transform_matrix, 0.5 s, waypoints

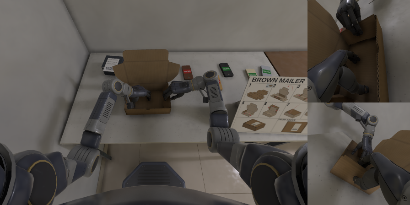R 503 -84 47, -2 45 -89, -4 89 46, 16, tips 15 34 123, 24 65 125, 7 65 126, -10 43 60, -22 41 54. L 499 70 16, 1 -1 -100, -52 85 -1, 80, tips 14 2 124, 24 -94 126, 6 -93 125, -10 -41 64, -21 -39 58. Base. Head 0 59. Camera 98 0 682, 51 0 -86, 0 -100 0
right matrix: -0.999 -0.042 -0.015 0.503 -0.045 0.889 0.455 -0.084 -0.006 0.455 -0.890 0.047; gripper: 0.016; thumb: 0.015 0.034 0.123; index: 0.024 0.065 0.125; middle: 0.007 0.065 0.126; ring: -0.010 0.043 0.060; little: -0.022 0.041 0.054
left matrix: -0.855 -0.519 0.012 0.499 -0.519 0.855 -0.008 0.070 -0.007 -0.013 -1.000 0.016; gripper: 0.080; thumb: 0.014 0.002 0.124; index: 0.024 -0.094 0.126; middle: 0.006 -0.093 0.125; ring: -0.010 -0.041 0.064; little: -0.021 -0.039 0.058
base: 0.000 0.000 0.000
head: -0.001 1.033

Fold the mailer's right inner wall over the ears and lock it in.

right matrix: -0.999 -0.031 -0.018 0.503 -0.036 0.847 0.531 -0.085 -0.001 0.531 -0.847 0.044; gripper: 0.001; thumb: 0.019 0.062 0.111; index: 0.022 0.049 0.119; middle: 0.005 0.047 0.117; ring: -0.010 0.042 0.058; little: -0.021 0.041 0.052
left matrix: -0.856 -0.517 0.005 0.496 -0.517 0.856 -0.015 0.070 0.004 -0.015 -1.000 0.004; gripper: 0.078; thumb: 0.015 0.000 0.125; middle: 0.006 -0.094 0.125; ring: -0.010 -0.041 0.063; little: -0.021 -0.039 0.057
base: 0.000 0.000 -0.001
head: 0.014 1.026
